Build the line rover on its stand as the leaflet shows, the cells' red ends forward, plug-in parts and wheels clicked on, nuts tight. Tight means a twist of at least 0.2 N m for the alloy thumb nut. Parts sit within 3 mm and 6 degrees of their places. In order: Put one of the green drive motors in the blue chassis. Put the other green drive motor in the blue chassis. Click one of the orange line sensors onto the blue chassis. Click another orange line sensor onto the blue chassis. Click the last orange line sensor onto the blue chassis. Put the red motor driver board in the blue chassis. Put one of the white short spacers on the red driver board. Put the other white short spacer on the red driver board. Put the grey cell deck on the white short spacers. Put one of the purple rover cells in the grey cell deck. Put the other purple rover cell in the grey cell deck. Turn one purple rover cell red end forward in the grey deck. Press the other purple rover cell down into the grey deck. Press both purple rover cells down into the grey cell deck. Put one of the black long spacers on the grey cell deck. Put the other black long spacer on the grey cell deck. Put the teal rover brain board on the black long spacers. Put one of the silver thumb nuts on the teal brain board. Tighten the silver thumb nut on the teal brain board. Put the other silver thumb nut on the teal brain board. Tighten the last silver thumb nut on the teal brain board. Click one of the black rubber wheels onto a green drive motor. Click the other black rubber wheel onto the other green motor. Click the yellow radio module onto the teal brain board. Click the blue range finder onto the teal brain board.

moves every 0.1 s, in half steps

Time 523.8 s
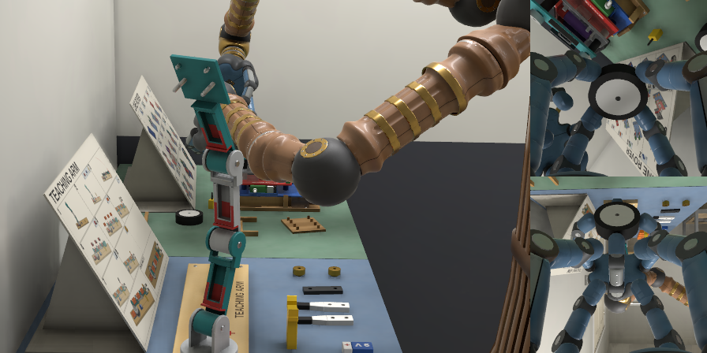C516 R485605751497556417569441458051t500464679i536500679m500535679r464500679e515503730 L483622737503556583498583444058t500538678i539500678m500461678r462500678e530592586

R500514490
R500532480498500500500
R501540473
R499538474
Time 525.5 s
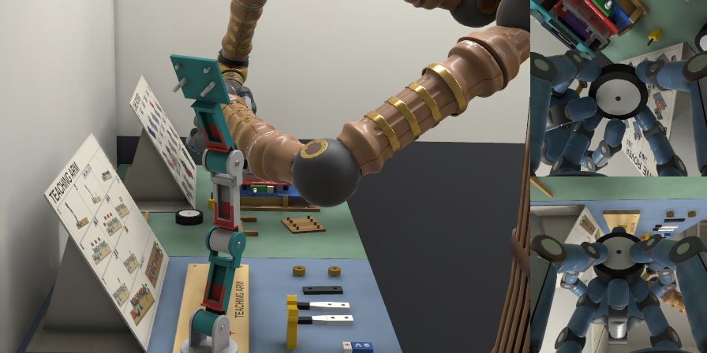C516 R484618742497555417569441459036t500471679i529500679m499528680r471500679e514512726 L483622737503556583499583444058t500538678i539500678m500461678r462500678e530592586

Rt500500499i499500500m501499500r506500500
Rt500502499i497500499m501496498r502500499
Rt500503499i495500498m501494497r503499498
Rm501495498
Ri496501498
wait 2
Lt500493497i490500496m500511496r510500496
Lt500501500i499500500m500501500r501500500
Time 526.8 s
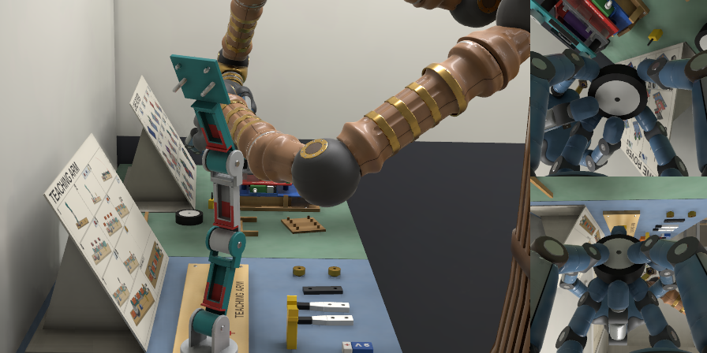C516 R484618742497555417569441459033t500473679i527499679m499525679r473501679e514512726 L483622737503556583499583444063t500541678i542500678m500458679r459500678e530592586

Ri497503499r502498499 Lt500506500i506500500m500495500r494500500
Li505500500
Lt500504501
Lm500498500r498500501
hold
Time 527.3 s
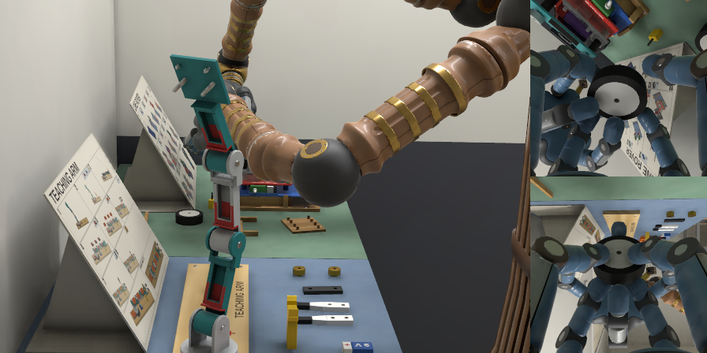C516 R484618742497555417569441459033t500473679i527500679m499525679r473500678e514512726 L483622737503556583499583444074t500547679i547500678m500453679r453500679e530592586

hold
L503488483
L503474465
L502462449e509484462
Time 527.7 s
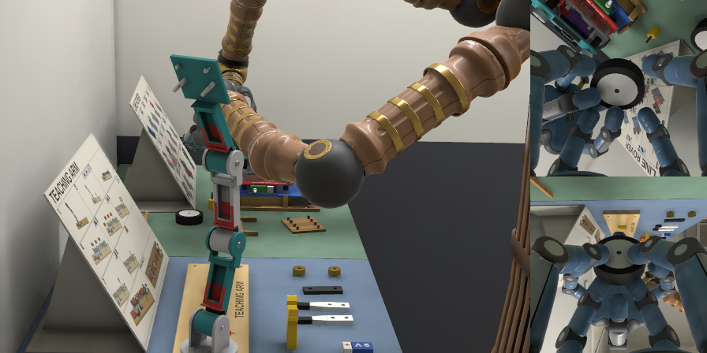C516 R484618742497555417569441459033t500473679i527500679m499525679r473500678e514512726 L483618732503556583499583444075t500547679i547500678m500453679r453500679e531592583

R502496502 L503456436498500500500e509476453
R504482511 L511454424489496498500e507462445
R505468525504500501500 L522456418481492498500e504446440
R512466549513500502500 L533456410473490497500e501428434
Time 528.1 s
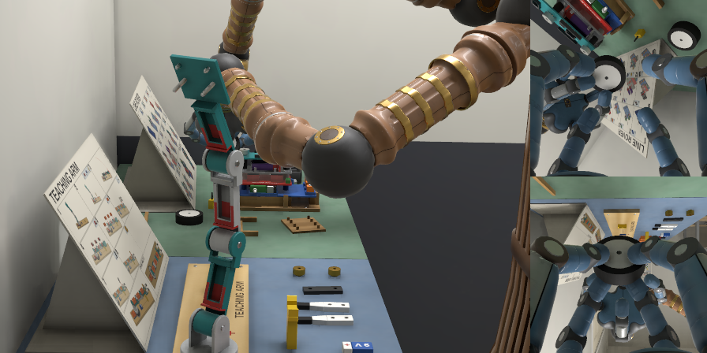C516 R484614746497557418570443457033t500473679i527500679m499525679r473500678e514509727 L486609714499564577502577436075t500547679i547500678m500453679r453500679e533583570

R522472567520498500500 L540456404466486495500e498414437
R526480578527498501500 L542456404464484495500e497404444
R525488585529498500500 L542458404462482495500
R528496586531498500500e500502500 L542460404460482496500
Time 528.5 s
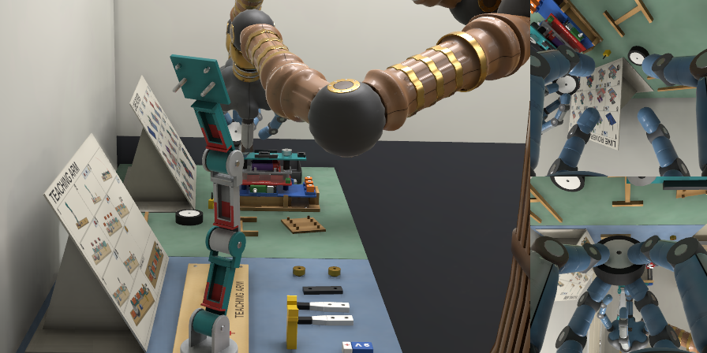C516 R490611764498572431570452447033t500473679i527500679m499525679r473500678e515506727 L494600691492582557514557419075t500547679i547500678m500453679r453500679e534564556

R530500586533498500500e500504498 L542460404461482498500
R530500586533498500500e499508494 L542460404463480499500
R529504584533496502500e497516495 L544460403464478501500
R526518580531496502500i498501499m502498499e495524495 L542462406464478503500
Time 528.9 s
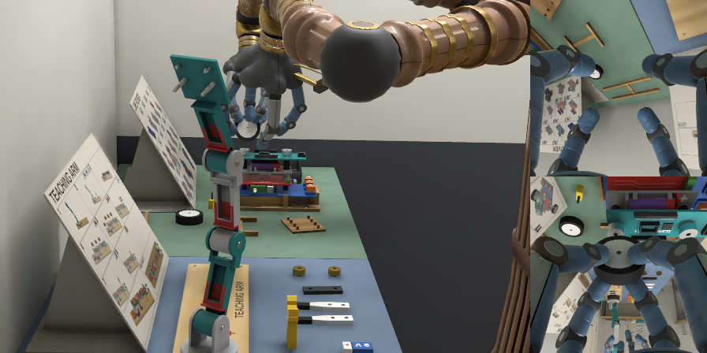C516 R496613784498587450571466439033t500473679i527500679m499525679r473500678e515506726 L502592668483593531527535410075t500547679i547500678m500453679r453500679e536542547

R525534574529498500500e492536500 L541466408464478503500
R521556561524498499500e490548500 L535476420468482502500
R515572546518498500500e489556504 L528488435474484503500
R511578526512500500500e490556502 L518502458482490502500
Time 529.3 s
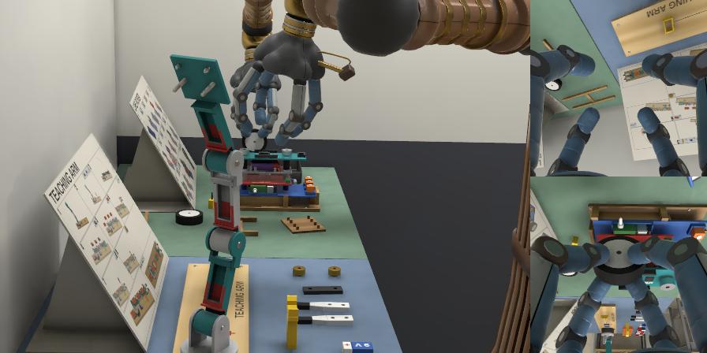C516 R500626796500593464572475435033t500473679i527499679m499525679r473500678e513515727 L508589651476597509539518410075t500547679i547500678m500453679r453500679e540526542

R507574513e492554502 L512512477490494500500
R503562504e493546507 L506510491
R502548502e495534507
R502540500502500502500e497530505
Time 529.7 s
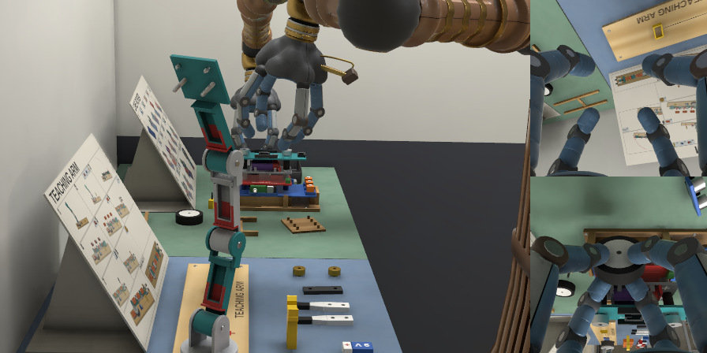C516 R501639797500594465571476434033t500473679i527499679m499525679r473500678e511524729 L508590649476597506540515410075t500547679i547500678m500453679r453500679e541525542

R504538499e498528500
R502534502e498524502
R502530502
R502518500
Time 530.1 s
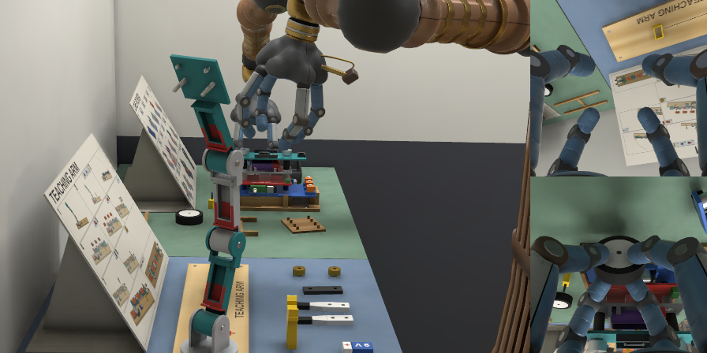C516 R501646797500594466571476434033t500473679i527499679m499525679r473500678e511529730 L509590649476597506540515410075t500547679i547500678m500453679r453500679e541525542

hold
R502498502
hold
hold
hold
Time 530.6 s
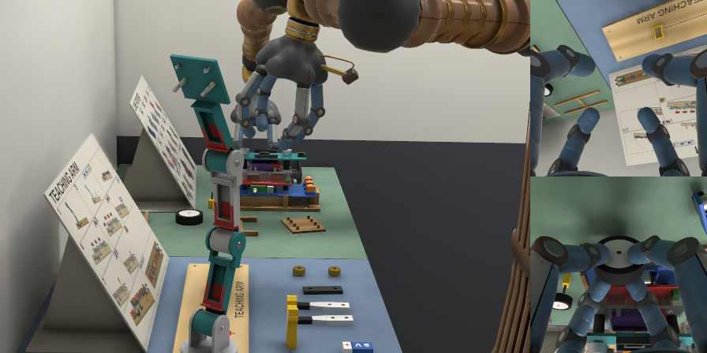C516 R501646797500594466571477434033t500473679i527499679m499525679r473500678e511530730 L509590649476597506540515410075t500547679i547500678m500453679r453500679e541525542

L503500504
R501500504
hold
R502498502
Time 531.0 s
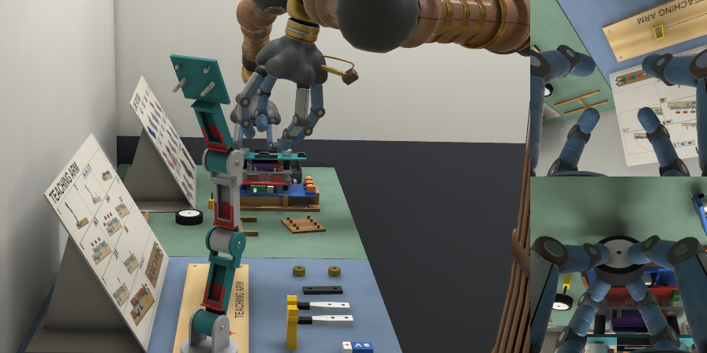C516 R501646797500594466571477434033t500473679i527499679m499525679r473500678e511530730 L509590649476597506540515410075t500547679i547500678m500453679r453500679e541525542

hold
hold
R501500496
R502502491
R502502491502500500500
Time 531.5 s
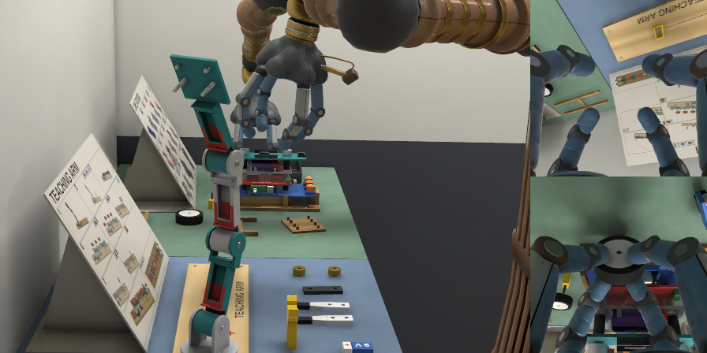C516 R501647796500594466571477434033t500473679i527499679m499525679r473500678e511530730 L509590649476597506540515410075t500547679i547500678m500453679r453500679e541525542

R503500493
R503498493
R501498494
R501500494
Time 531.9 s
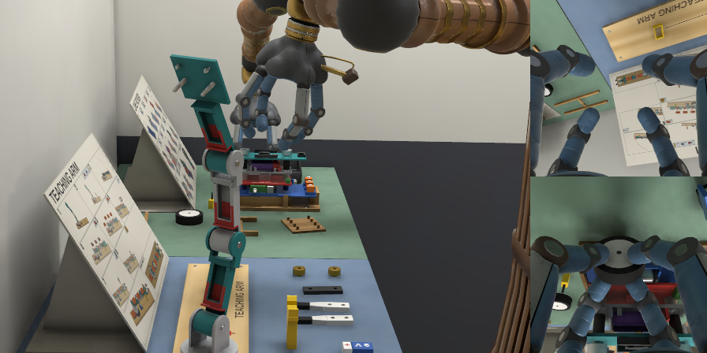C516 R500647795500594467571477434033t500473679i527499679m499525679r473500678e511530727 L509590649476597506540515410075t500547679i547500678m500453679r453500679e541525542

R503500495
R503498495
R503498495
hold
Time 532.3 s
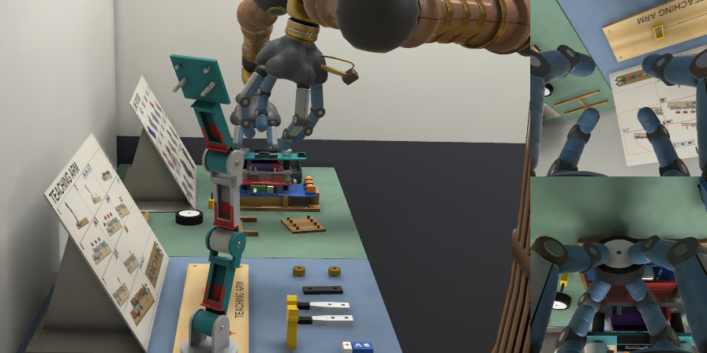C516 R501647793500594467571477434033t500473679i527499679m499525679r473500678e512530726 L509590649476597506540515410075t500547679i547500678m500453679r453500679e541525542

hold
hold
R502498498
R501498496
hold
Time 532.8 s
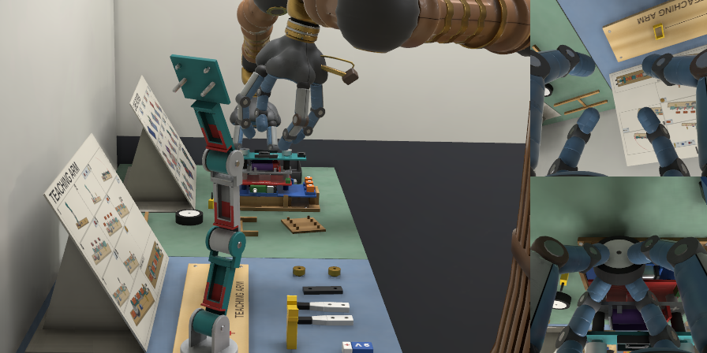C516 R501647793500594467571477434033t500473679i527499679m499525679r473500678e512530726 L509590649476597506540515410075t500547679i547500678m500453679r453500679e541525542

R504500499t500502499m500499500r501499500
Rt500501500i499500500
Rt500499500i501500500m500501500r499500500
Rt500498500i502500500m501501500r499500500
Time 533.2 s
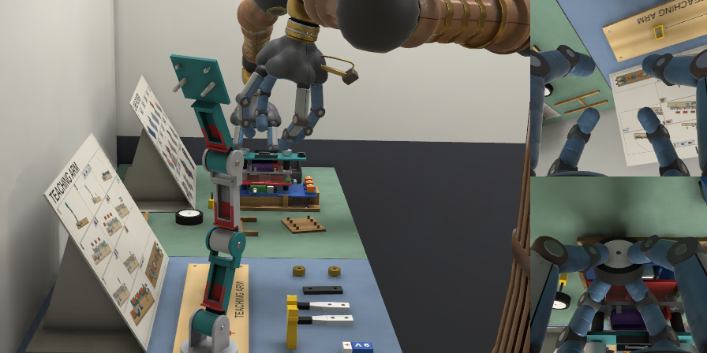C516 R501647793500594467571477434034t500472679i528499679m499526679r473500679e512530725 L509590649476597506540515410075t500547679i547500678m500453679r453500679e541525542

Rt500498500i503500500m501502500r498500500
Rt500497500m500503500r497500500
Rt500498500r498500500
Ri500501500m500503500
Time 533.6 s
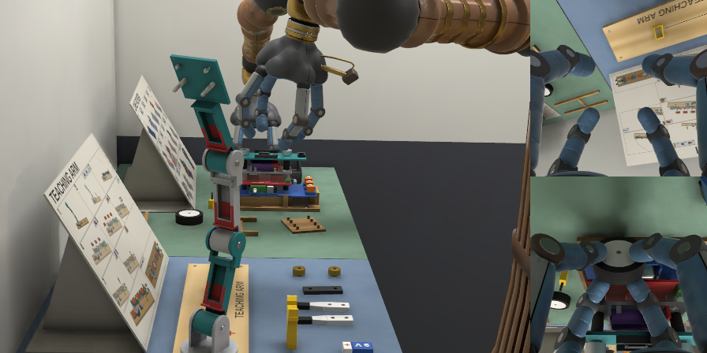C516 R501647793500594467571477434039t500469679i530499679m499528679r471500679e512530725 L509590649476597506540515410075t500547679i547500678m500453679r453500679e541525542

Ri500501500
hold
hold
R500482502
R501464506e500480502
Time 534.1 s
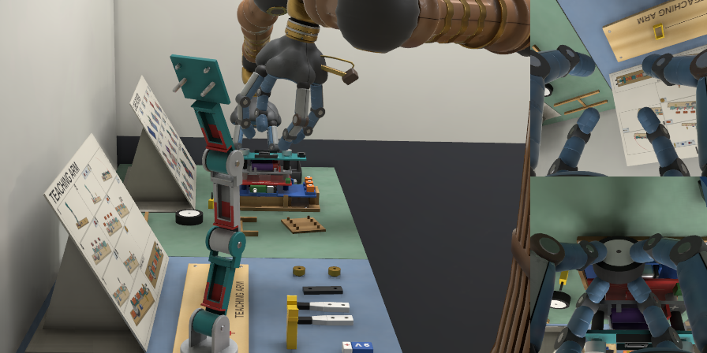C516 R501646793500594467571477434041t500469679i530500679m500530679r470500679e512529725 L509591649476597506540515410075t500547679i547500678m500453679r453500679e541525542

R502462512498500500500t500501500e499474515
R502472518494500499500t500504500i497500500m500496500r502500500e496488529
R499488525487498498500t500506500i495500500m500494500r505500500e492502553
R500500533484498499500t500506500i495500500e491510567
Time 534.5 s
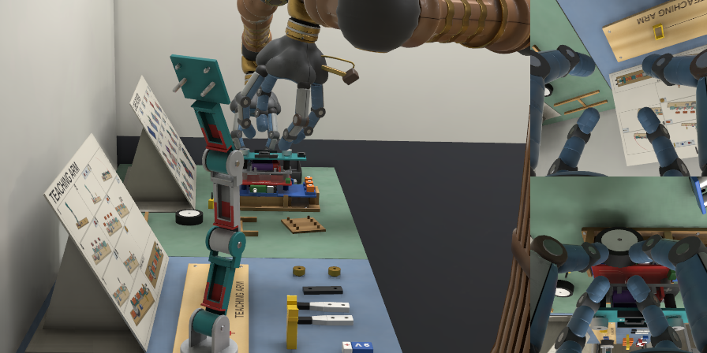C516 R501639796500593463572474435035t500473679i528500679m500527679r472500679e511525731 L509590649476597506540515410075t500547679i547500678m500453679r453500679e541525542

R501508535482500500500t500506500i494500500m500494500r505500500
R500510533482500500500t500506500i494500500m500494500r505500500
R502512528480500500500t500506500i494500500m500494500r505500500
R503518524480500500500t500506499i494500499m500493499r505500500
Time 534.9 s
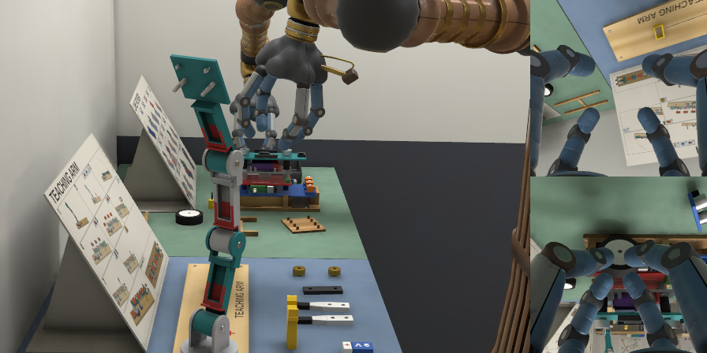C516 R500642802501586450572464440020t500480679i521500679m500520680r478500679e510530748 L509590649476597506540515410075t500547679i547500678m500453679r453500679e541525542

R501524516480500500500t500506499i494500499m500493499r505500500
R500528508482500500500t500506500i494500500m500494500r505500500
R502530502484500499500t500505500m500495500r505500500
R503528495486500501500t500505500i495500500m500494500r506500500e506526542
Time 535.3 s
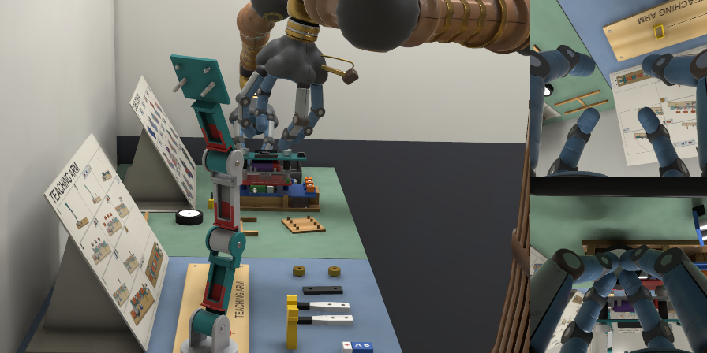C516 R500648804502578438572455447006t500487679i515500679m500513679r483500679e511537760 L509590649476597506540515410075t500547679i547500678m500453679r453500679e541525542

R503526493488502500500t500505500i494500500m500494500r506500500
R503522493490502500500t500505500i494500500m500494500r506500500
R504514497494500501500t500505499i493500499m500495499r507500499
Rt500504498i495500497m500494497r505500497
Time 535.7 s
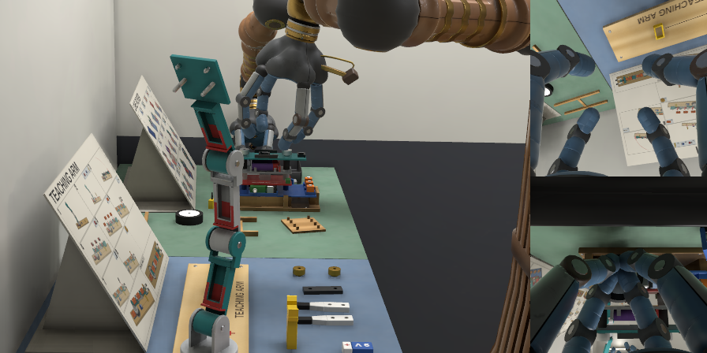C516 R500653803502573432572452450001t500490681i513500681m500511681r487500681e513542766 L509590649476597506540515410075t500547679i547500678m500453679r453500679e541525542

Rt500507497i490500495m500490495r509500495
Rr509500495
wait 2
Rm500492496
Rt500505497i492500496r508500496
hold
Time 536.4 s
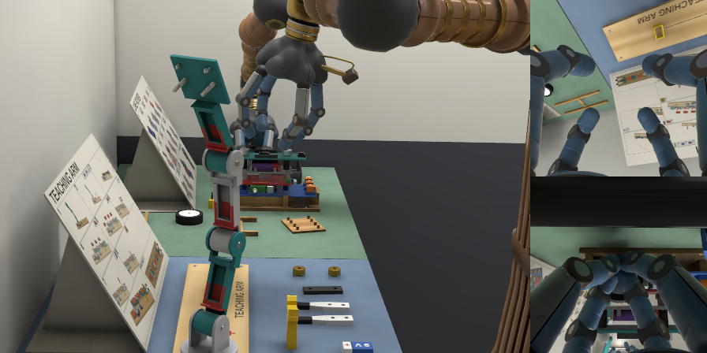C516 R500652803501573432572452450000t500491680i512501681m500510681r487500681e513541766 L509590649476597506540515410075t500547679i547500678m500453679r453500679e541525542

hold
Ri491500495m499491495
R502498498t500505496
R502500489i492500495m499492495
R504500479
R504498479i492501495m500492495
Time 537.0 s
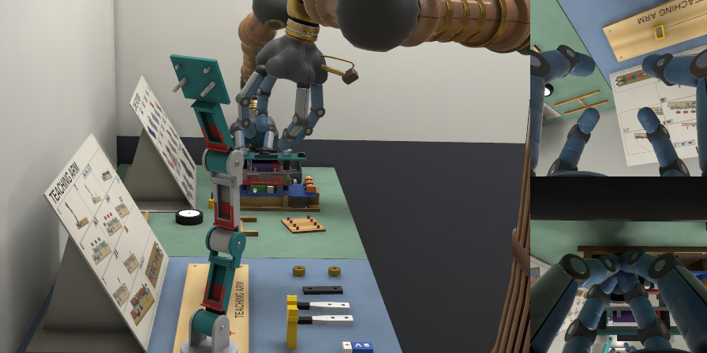C516 R500653800501573432572452450000t500491679i512500680m499510680r487500681e512541764 L509590649476597506540515410075t500547679i547500678m500453679r453500679e541525542

R503498483i492501496
R501498485r508500496
R504498487i493501496
R504498491t500505497m499493496
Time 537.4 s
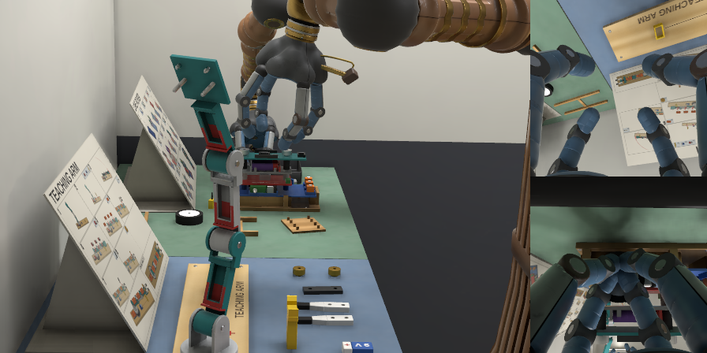C516 R501652798501573432572452449000t500490680i512500680m500509680r488499680e512541761 L509590650476597506540515410075t500547679i547500678m500453679r453500679e541525542

Rr506501496
Rt500505497
hold
R503498495i493501496r505502497
R502490510t500504497 L494498483500496500500
R499480527m499494496r505503497e504496528 L484496462500492500500
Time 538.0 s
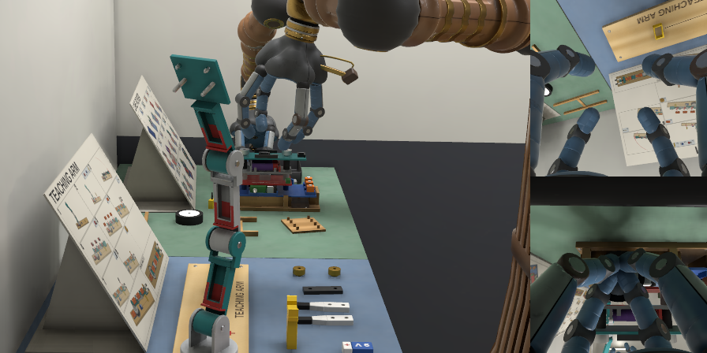C516 R500652799501573432572452450000t500490679i512500680m499510680r487500680e512540762 L508590648476597505541515410075t500547679i547500678m500453679r453500679e541525542

R494468530504492507500e502484520 L471492438500486500500
R488458521507482517500i494500497r505501497e499470494 L461490420500482500500
R478446502514468528500t500494500i503500499m499503499r496501499e492458463 L454488405500478500500
R469436486519456535500t500481501i522501501m500524502r478501501e493446434 L450488396498476500500
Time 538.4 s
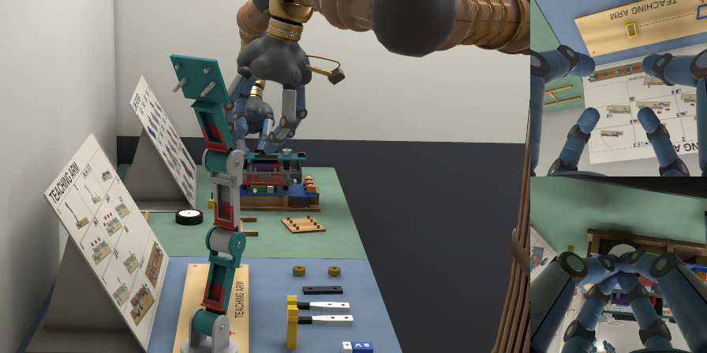C516 R497643804501577437583464458001t500489678i513500680m499511679r486500679e511533761 L499588632476597502553515416075t500547679i547500678m500453679r453500679e553525532

R462434473522450538500t500462501i536501500m500533500r465501500e496440417 L450490394498476500500
R463436467524446536500t500466501i533500500m500532500r468500500e499446414 L450492396498476502500
R463440460523444532500t500480499m500522499e505448411 L454496405498476502500
R464446452522444530500r492500500 L461502420498480502500
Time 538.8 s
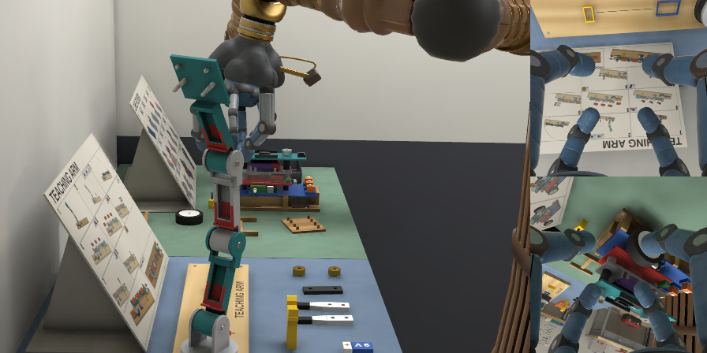C516 R488629797501588452600495492072t500452679i547501679m499544679r453501679e511520741 L487587609476597498567515427075t500547679i547500678m500453679r453500679e564525525

R464454444522442528500t500500499i502500500m501504500r498500500 L475512448498488502500
R464462434522440526500e522468396 L486518472498492502500
R464472422521440522500r501500500e529474390 L496512491
R463480409522440520500i499500500e534484387
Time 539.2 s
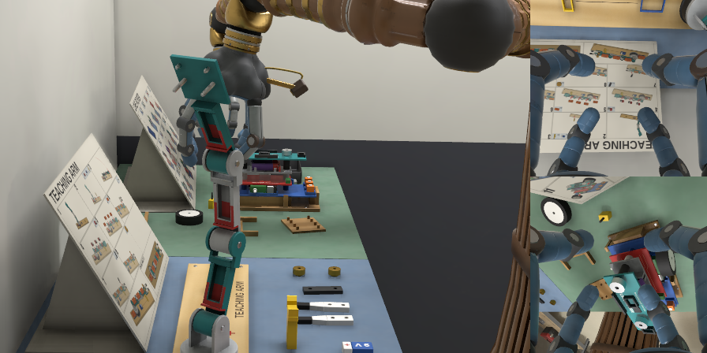C516 R480621783500595469592512538077t500451678i549501679m500548679r451501679e516511717 L483590600476597496572515432075t500547679i547500678m500453679r453500679e567528523

R463488395522440516500e543490381 L503498504
R465496387523440514500e549506380
R464502383523438512500t500501501i499499500m500499500r501499500e554514385
R466510384522440510500e555522397
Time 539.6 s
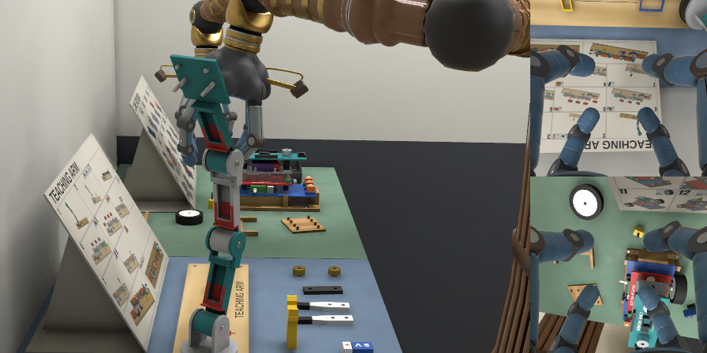C516 R470620759501599486562510578076t500452679i548500679m500548679r452500679e526510690 L483591600476597496572515432075t500547679i547500678m500453679r453500679e566528524

R469532398520448506500t500501500e547536417
R475554417515456505500
R483576446511470502500
R490588471506482501500e500564488
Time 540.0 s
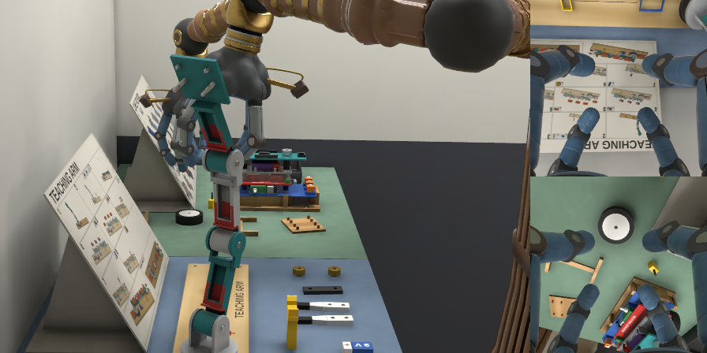C516 R464631740501600499532500595075t500453679i548500679m500547679r452500679e534520675 L483590600476597496572515432075t500547679i547500678m500453679r453500679e566528524

R498576490
R502550500
R505524503
R504506501498500502500
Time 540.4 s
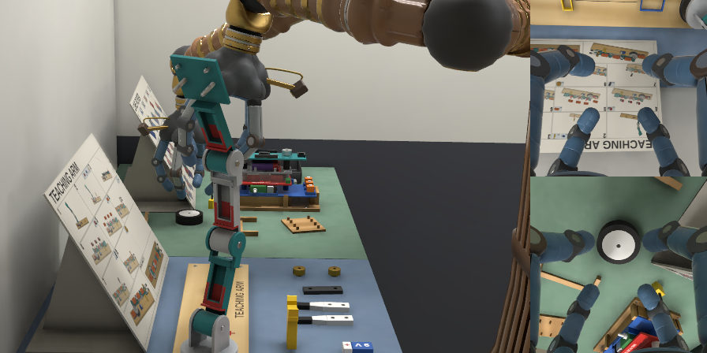C516 R463644739501600500529499596075t500453679i548500679m500547679r452500679e533528675 L482591601476597496572515432075t500547679i547500678m500453679r453500679e566528524

hold
hold
hold
hold
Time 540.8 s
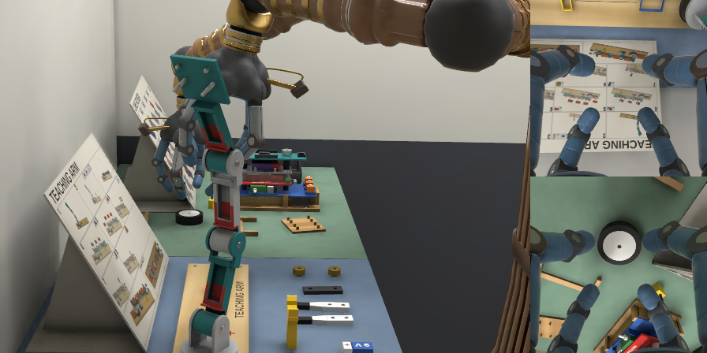C516 R463644739500600500529500596075t500453679i548500679m500547679r452500679e533528675 L483591601476597496572515432075t500547679i547500678m500453679r453500679e566528524

hold
R503500504 L503496504
hold
hold
hold
